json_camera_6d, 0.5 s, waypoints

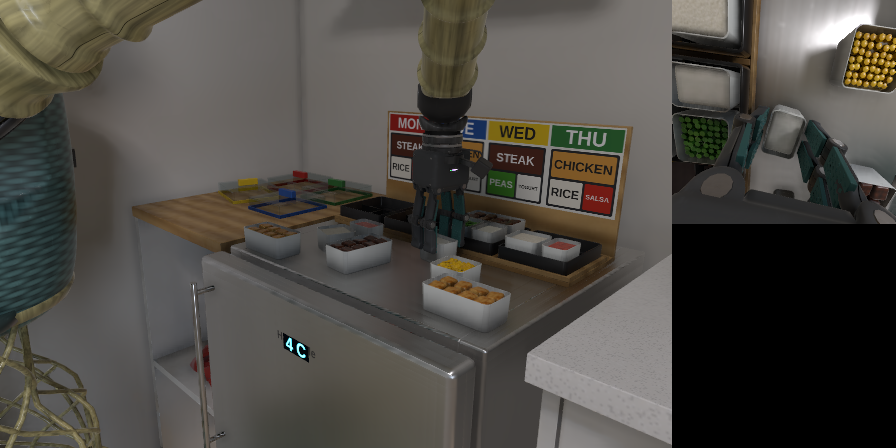R 171 21 912, 1 96 27, -83 16 -53, 50. Base. Camera 315, -1 -96 -27
{"arm": {"position": [0.171, 0.021, 0.912], "rotation": [0.553, 0.223, -0.803, -0.833, 0.160, -0.529], "gripper": 0.050}, "base": [0.000, 0.000, 0.000]}

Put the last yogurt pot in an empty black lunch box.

{"arm": {"position": [0.171, 0.018, 0.911], "rotation": [0.553, 0.224, -0.803, -0.833, 0.160, -0.529], "gripper": 0.038}, "base": [0.000, 0.000, 0.000]}
